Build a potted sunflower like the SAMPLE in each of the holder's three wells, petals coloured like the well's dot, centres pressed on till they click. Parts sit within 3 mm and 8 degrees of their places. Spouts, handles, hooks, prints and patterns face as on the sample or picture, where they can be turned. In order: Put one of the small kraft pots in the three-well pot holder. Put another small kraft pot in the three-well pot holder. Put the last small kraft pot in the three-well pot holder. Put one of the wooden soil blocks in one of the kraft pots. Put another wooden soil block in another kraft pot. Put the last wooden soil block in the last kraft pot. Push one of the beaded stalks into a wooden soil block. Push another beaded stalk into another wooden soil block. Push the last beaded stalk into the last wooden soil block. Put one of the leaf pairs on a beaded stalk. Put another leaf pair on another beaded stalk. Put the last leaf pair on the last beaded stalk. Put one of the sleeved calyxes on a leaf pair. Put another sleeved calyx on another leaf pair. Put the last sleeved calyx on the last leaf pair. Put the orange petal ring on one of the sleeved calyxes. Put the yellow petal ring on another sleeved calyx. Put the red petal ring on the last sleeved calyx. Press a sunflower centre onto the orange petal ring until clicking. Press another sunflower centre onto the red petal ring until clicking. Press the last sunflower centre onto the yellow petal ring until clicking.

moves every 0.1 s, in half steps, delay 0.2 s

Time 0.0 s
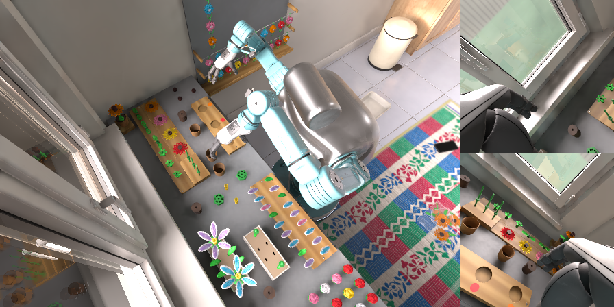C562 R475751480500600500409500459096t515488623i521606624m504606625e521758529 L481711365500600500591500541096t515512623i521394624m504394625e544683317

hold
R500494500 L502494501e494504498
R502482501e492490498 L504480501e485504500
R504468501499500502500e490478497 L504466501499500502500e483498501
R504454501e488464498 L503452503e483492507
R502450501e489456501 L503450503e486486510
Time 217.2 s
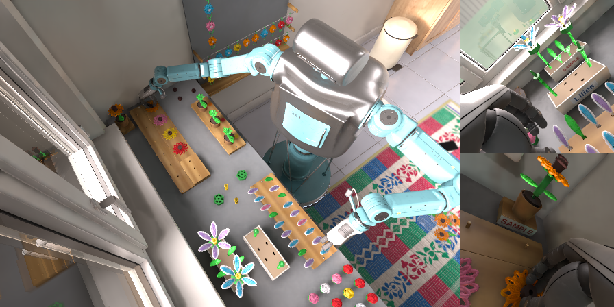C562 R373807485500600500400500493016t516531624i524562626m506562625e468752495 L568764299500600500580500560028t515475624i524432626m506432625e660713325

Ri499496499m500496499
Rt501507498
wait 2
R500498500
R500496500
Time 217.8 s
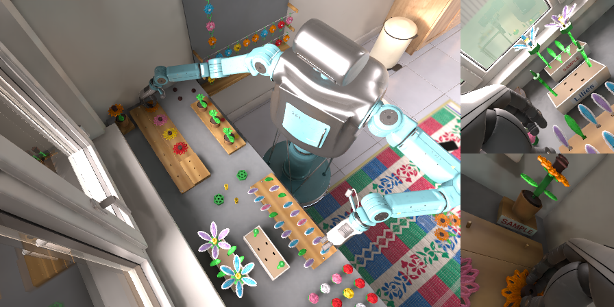C562 R373807485500600500400500493015t515532624i524562625m507561625e469752495 L568764299500600500580500560028t515475624i524432626m506432625e660713325

R500488500
R498478499
R498470499
R503462500500498500500
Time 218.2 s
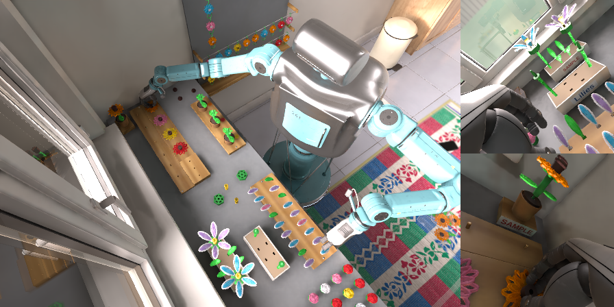C562 R373805485500600500400500493014t516532624i524562625m507561625e469751496 L568764299500600500580500560028t515475624i524432626m506432625e660713325

R520448501500488500500
R538438501500476500500
R547448500500474500500
R548464499498478499500
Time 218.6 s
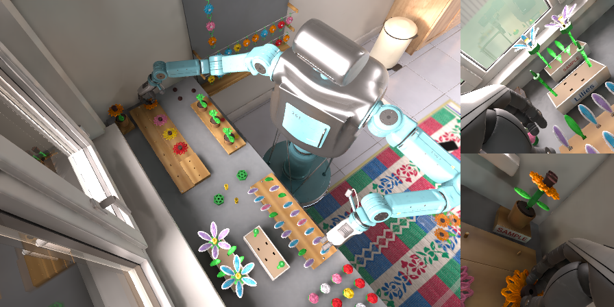C562 R376796486500600500401500487014t516532624i524562625m507561625e472750501 L568764299500600500580500560028t515475624i524432626m506432625e660713325

R547474500498478499500
R546474502500480500500
R546474502500484500500
R543478499500490497500
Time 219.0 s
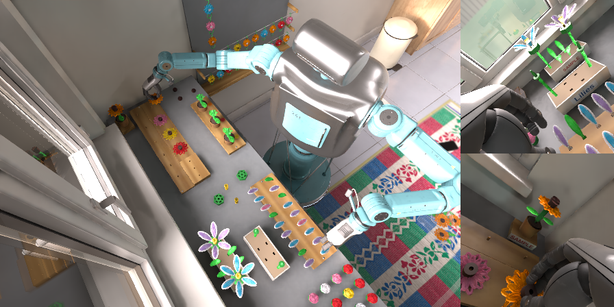C562 R386788486499600500404499470014t516532624i524562625m507561625e479751508 L568764299500600500580500560028t515475624i524432626m506432625e660713325

R526486501
R510496501
R500500500500500500500
hold
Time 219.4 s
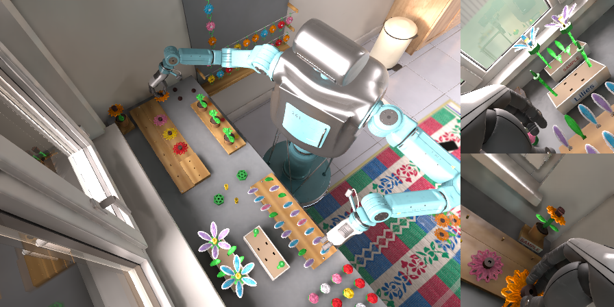C562 R393784486500600500406500465014t516532624i524562625m507561625e483752510 L568764299500600500580500560028t515475624i524432626m506432625e660713325

B499501500
R500500500 B494508500
B486520499
B478532499
B474537499
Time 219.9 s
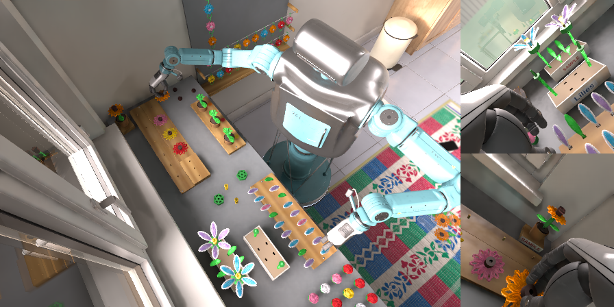C562 R395785486500600500406501465014t516532624i524562625m507561625e488752510 L570764299500600500580500560028t515475624i524432626m506432625e665713325

B476533499
B483522499
B493509500
hold
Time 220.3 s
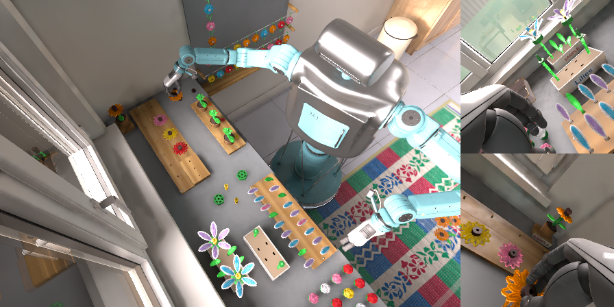C562 R414783485500600500406500465014t516532624i524562625m507561625e505752509 L589764298500600500580500560028t515475624i524432626m506432625e681713324

hold
hold
hold
hold
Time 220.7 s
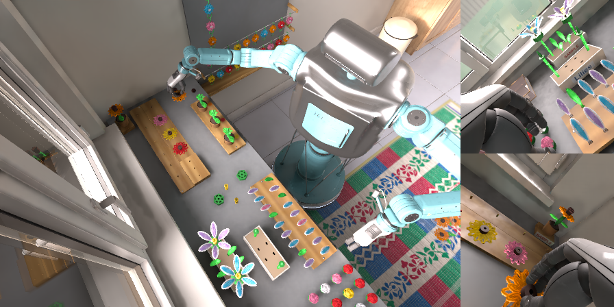C562 R415784485500600500406500465014t516532624i524562625m507561625e505752509 L590764298500600500580500560028t515475624i524432626m506432625e681713324

R502498501
R513488500500496500500
R526474501500492500500
R541456501500484500500
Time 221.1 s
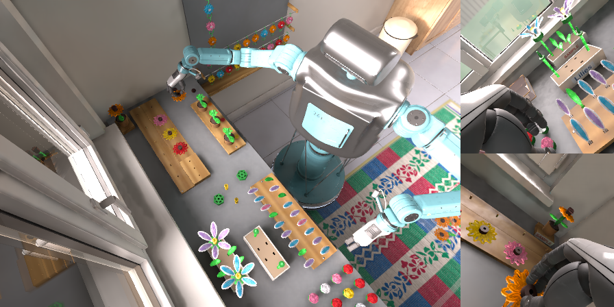C562 R415783486500600500406500465014t516532624i524562625m507561625e506752510 L590764298500600500580500560028t515475624i524432626m506432625e681713324

R556444502500476500500
R564440501500474500500
R561446502498476499500
R547470500498484499500
